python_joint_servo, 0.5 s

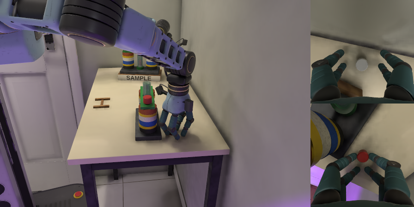R joints 96 56 -123 95 -88 61 -164, 476 -304 16, 0 2 -100, 93 36 0, 24, tips 19 -18 131, 19 21 132, -19 13 131, -19 -13 131. L joints 78 17 -94 49 -110 56 -53, 694 149 47, 42 -2 -91, -3 -100 0, 80, tips 19 48 131, 19 -49 131, -19 -48 131, -19 49 131. Torso joints 691. Base. Camera 201 -882 424, 30 85 -44, 94 -34 0
right.servo_j([1.669, 0.976, -2.140, 1.657, -1.539, 1.070, -2.858])
right.gripper.move(0.024)
right.move_thumb(0.019, -0.018, 0.131)
right.move_index(0.019, 0.021, 0.132)
right.move_middle(-0.019, 0.013, 0.131)
right.move_ring(-0.019, -0.013, 0.131)
left.servo_j([1.354, 0.297, -1.633, 0.853, -1.913, 0.970, -0.922])
left.gripper.move(0.080)
left.move_thumb(0.019, 0.048, 0.131)
left.move_index(0.019, -0.049, 0.131)
left.move_middle(-0.019, -0.048, 0.131)
left.move_ring(-0.019, 0.049, 0.131)
torso.move(0.691)
base.move(0.000, 0.000, 0.000)

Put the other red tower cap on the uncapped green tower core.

right.servo_j([1.767, 1.030, -2.101, 1.726, -1.509, 1.188, -2.857])
right.gripper.move(0.004)
right.move_thumb(0.019, 0.000, 0.124)
right.move_index(0.019, -0.005, 0.120)
right.move_middle(-0.019, -0.007, 0.121)
right.move_ring(-0.019, 0.007, 0.121)
left.servo_j([1.355, 0.298, -1.633, 0.855, -1.914, 0.970, -0.920])
